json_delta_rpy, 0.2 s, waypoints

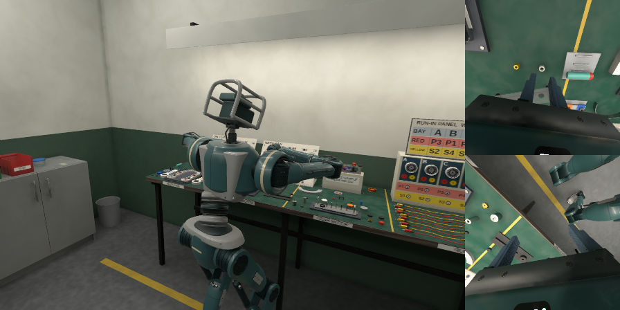R 319 -41 127, 2 0 -100, -97 26 -2, 100. L 475 418 70, 3 1 -100, -10 100 0, 26. Base. Camera -785 -731 611, 72 65 -23, 67 -74 2

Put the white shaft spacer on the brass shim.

{"left": {"position": {"x": -0.8, "y": -1.3, "z": -12.5}, "grip": 0.21}}
